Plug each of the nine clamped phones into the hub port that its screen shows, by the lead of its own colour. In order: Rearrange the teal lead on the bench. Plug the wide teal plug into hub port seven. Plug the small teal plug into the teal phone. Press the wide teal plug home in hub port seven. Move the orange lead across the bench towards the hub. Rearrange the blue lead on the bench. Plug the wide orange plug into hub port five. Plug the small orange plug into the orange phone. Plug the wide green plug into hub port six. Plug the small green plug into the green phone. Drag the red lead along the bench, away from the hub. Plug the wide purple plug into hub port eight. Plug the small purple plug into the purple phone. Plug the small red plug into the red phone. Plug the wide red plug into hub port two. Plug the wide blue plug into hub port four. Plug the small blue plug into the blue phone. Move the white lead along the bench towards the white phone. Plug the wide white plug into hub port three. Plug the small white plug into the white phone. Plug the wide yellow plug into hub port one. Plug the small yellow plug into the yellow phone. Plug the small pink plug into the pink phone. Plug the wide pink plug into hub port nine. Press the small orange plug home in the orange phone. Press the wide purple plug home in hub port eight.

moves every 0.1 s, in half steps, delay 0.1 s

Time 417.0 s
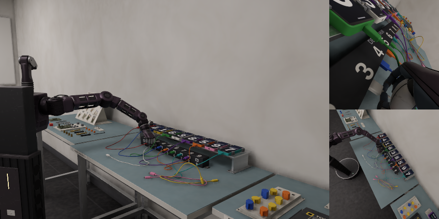C510 R479630678502600501559500419000t513532590i516544592m506538553r491536547l481535543e403554690

R494492499t502492501i499510500m499501507r500499505l501499504
R496462500t501491501i498510500m500500505r500499504l500499502
R494428497t501492501m500500502r500500502l500500501
R485404490500492500500t500498500i500502500m500500501r500500502l500500501
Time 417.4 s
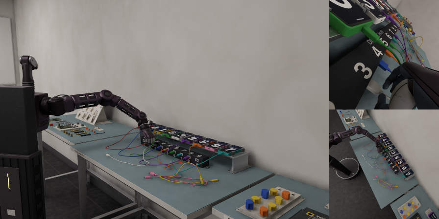C510 R478625678502600501560500420008t515525591i515554591m505537561r491534552l482533547e402548691

R472402482500480500500i500499500m500500501r500500502
R451440470498460500500l500500501
R431482457498444500500t500501500r500500502l500500501
R421504454498438500500m500499501
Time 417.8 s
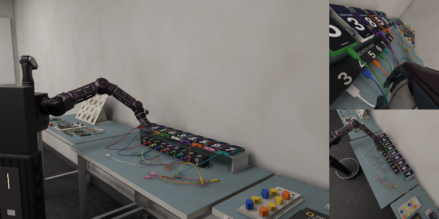C510 R471610673502600501575500434009t515524591i515554591m505537561r491534554l482533549e394526689

R419510454498438500500r500500501l501500501
R419512454498436502500m500500501
R419512454498436502500
R419514454498436500500
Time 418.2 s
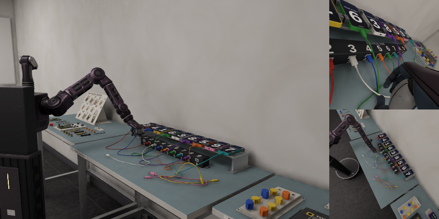C510 R454612663501600500597499476008t515525591i515554591m505536562r491534556l482533550e394514679

R421514456500436500500
R426516461500440502500e532494437
R434516464500446502500
R443516469500456502500
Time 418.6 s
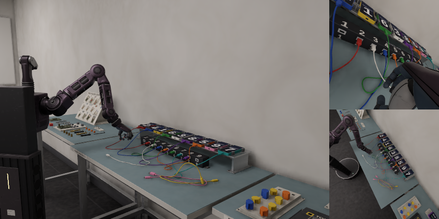C510 R438615654501600500598499522008t515525591i515554591m505537563r491534556l482533550e400512667

R456514479500466500500e524520483
R475508489500480500500e515516494
R490502497e506506499
Re502502500
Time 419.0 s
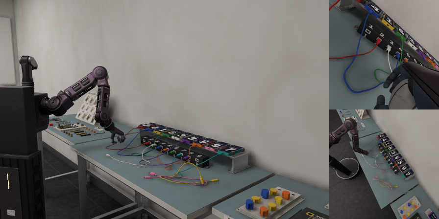C510 R431618650501600500591500542008t515525591i515554591m505537563r491534556l482533550e403515665

hold
B499500501
B491502510
B476504525
